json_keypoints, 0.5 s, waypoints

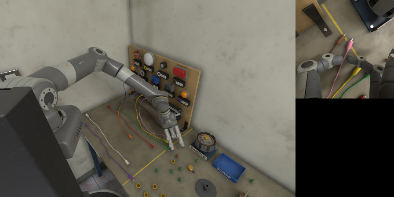R 318 -544 29, -9 -35 -93, -100 0 9, 6, tips 0 -16 158, 30 122 160, 0 14 160, -30 122 159. Base. Camera -367 -329 798, 82 -6 -58, -7 -100 0
{"arm": {"points": [329.0, -502.4, 140.6, 331.6, -544.0, 27.3, 305.3, -544.0, 29.8], "thumb": [0.0, -16.1, 157.7], "index": [30.3, 121.8, 159.7], "middle": [0.0, 13.6, 159.8], "ring": [-30.3, 122.3, 159.2]}, "base": [0.0, 0.0, 0.000]}

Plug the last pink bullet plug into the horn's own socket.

{"arm": {"points": [332.8, -522.2, 138.7, 326.5, -552.0, 21.9, 301.1, -545.8, 24.7], "thumb": [0.0, -15.9, 157.7], "index": [30.3, 125.2, 157.0], "middle": [0.0, 13.8, 159.7], "ring": [-30.3, 125.5, 156.1]}}
